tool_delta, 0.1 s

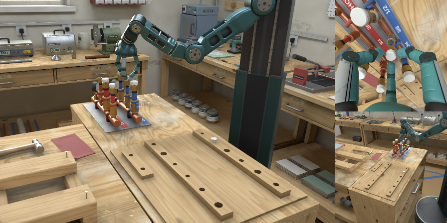R -173 392 1421, 1 100 2, 80 1 -59, 30, tips 0 -25 151, 20 11 151, -20 11 151. Base. Camera 594, 1 37 93, 100 -3 0

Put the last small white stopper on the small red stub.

R486513480500500497521t500491502i510506501m490506501 B500500500
